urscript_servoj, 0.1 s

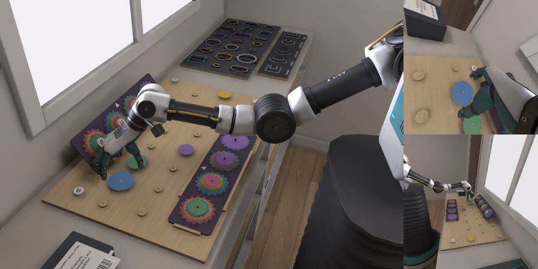R joints 50 -6 50 14 -66 -30, 678 -118 64, 0 1 -100, 86 52 0, 90, tips 15 -5 124, 23 99 125, 6 100 125, -10 40 66, -21 39 60. Torso joints 382. Base. Camera 378 585 756, 9 -79 -61, -99 -13 2
servoj([0.8790, -0.1001, 0.8683, 0.2456, -1.1603, -0.5186])
rq_move(17)
set_thumb([0.015, -0.005, 0.124])
set_index([0.023, 0.099, 0.125])
set_middle([0.006, 0.100, 0.125])
set_ring([-0.010, 0.040, 0.066])
set_little([-0.021, 0.039, 0.060])
set_torso([0.382])
set_base([0.000, 0.000, 0.0000])

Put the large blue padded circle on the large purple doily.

servoj([0.9006, -0.1058, 0.8097, 0.2362, -1.1095, -0.5117])
set_thumb([0.015, -0.005, 0.125])
set_base([0.000, 0.000, -0.0002])
